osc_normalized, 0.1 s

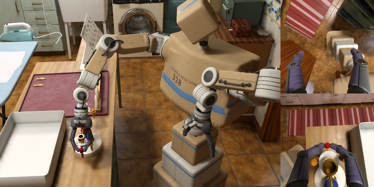R 602 -129 946, 33 38 -86, 75 -66 0, 12, tips 0 -15 146, 0 14 147. L 260 229 1040, 0 0 -100, 0 -100 0, 126, tips 0 75 146, 0 -74 147. Base. Camera 957 760 1894, -50 -64 -58, -79 62 -1

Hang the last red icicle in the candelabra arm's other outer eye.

[0.000, 0.000, 0.000, 0.000, 0.000, 0.000, 1.00, 0.000, -0.008, 0.007, 0.000, 0.013, 0.006, 0.000, 0.000, 0.000, 0.000, 0.000, 0.000, -1.00, 0.000, 0.000, 0.000, 0.000, 0.000, 0.000, 0.000, 0.000, 0.000]
